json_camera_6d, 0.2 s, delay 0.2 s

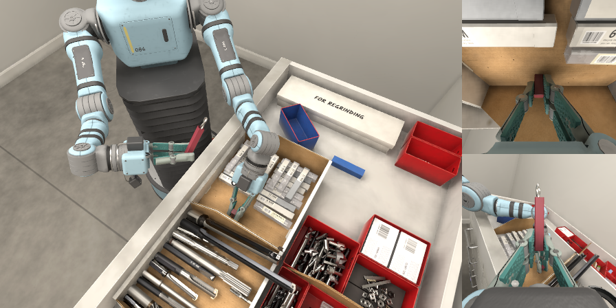R -111 0 715, 96 -5 26, 25 52 -82, 15. L 13 169 846, -33 86 39, 84 46 -30, 15. Camera 839, -1 -54 -84
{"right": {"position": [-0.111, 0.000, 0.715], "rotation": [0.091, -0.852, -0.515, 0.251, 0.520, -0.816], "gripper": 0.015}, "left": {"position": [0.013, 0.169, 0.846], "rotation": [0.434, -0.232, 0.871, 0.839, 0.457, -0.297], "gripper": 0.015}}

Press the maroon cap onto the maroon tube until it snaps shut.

{"right": {"position": [-0.111, 0.000, 0.715], "rotation": [0.092, -0.852, -0.515, 0.251, 0.520, -0.816], "gripper": 0.000}, "left": {"position": [0.017, 0.123, 0.798], "rotation": [0.439, -0.163, 0.884, 0.794, 0.530, -0.296], "gripper": 0.000}}
